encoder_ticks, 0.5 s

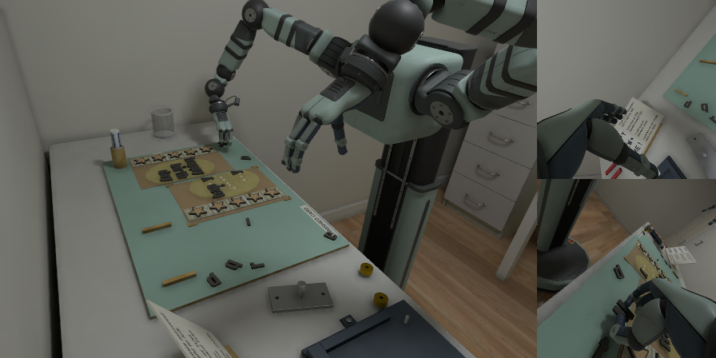R joints 128 46 -28 93 -35 -45 -116, 358 -413 33, 0 0 -100, 10 99 0, 9, tips 15 24 90, 15 53 92, 6 37 53, -8 35 48. L joints 152 52 53 104 70 -11 -40, 504 294 347, 0 0 -100, -100 0 0, 81, tips 13 10 103, 18 -89 104, 3 -89 105, -11 -90 102. Torso joints 746. Base. Camera 807 680 584, -43 -75 -50, -88 47 5
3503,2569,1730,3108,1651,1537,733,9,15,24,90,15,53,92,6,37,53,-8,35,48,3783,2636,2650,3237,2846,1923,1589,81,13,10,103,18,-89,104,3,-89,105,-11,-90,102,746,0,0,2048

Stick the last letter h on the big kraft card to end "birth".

3462,2465,1874,3166,1703,1618,787,0,15,30,88,16,46,89,6,38,52,-8,36,47,3783,2636,2650,3237,2846,1924,1590,81,13,10,103,18,-89,104,3,-89,105,-11,-90,102,746,0,0,2048
